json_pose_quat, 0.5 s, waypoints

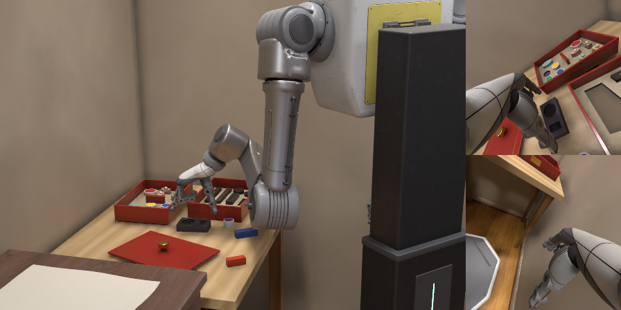R 224 -246 766, -12 -6 -99, 93 35 -13, 104, tips 9 -10 133, 25 112 135, 7 113 135, -11 113 131. L 421 307 861, 0 1 -100, -62 -78 -1, 73, tips 9 10 133, 16 -112 134, 7 -47 80, -11 -43 72. Base. Camera -1106 1040 1519, 83 -47 -29, -50 -87 -2
{"right": {"position": [0.224, -0.246, 0.766], "rotation": [0.034, -0.567, -0.821, 0.058], "gripper": 0.104, "thumb": [0.009, -0.010, 0.133], "index": [0.025, 0.112, 0.135], "middle": [0.007, 0.113, 0.135], "ring": [-0.011, 0.113, 0.131]}, "left": {"position": [0.421, 0.307, 0.861], "rotation": [0.003, -0.944, 0.331, 0.000], "gripper": 0.073, "thumb": [0.009, 0.010, 0.133], "index": [0.016, -0.112, 0.134], "middle": [0.007, -0.047, 0.080], "ring": [-0.011, -0.043, 0.072]}, "base": [0.000, 0.000, 0.000]}

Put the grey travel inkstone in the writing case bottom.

{"left": {"position": [0.421, 0.308, 0.855], "rotation": [0.003, -0.944, 0.331, -0.001], "gripper": 0.072, "thumb": [0.009, 0.007, 0.134], "index": [0.016, -0.110, 0.135], "middle": [0.006, -0.047, 0.080], "ring": [-0.011, -0.043, 0.073]}}
